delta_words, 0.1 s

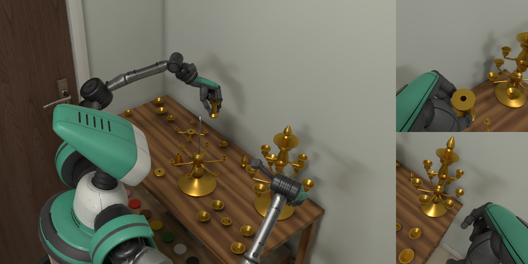R 269 1027 1014, -19 97 17, 65 -1 76, 38, tips 15 11 125, 15 83 125, 6 44 74, -10 40 66, -21 39 60. L 94 1030 1483, 23 87 -44, -90 1 -44, 5, tips 15 -32 124, 16 -59 125, 7 -45 62, -10 -43 56, -22 -42 51. Base. Camera 1336, 2 61 79, 100 -4 0

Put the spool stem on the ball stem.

R right 0 close 1t500500500m500500500r500500500l500499500 L left 25 up 37 near 27 cw 1 close 5t503475491i505524490m500500500r500501500l500500500 B500500500
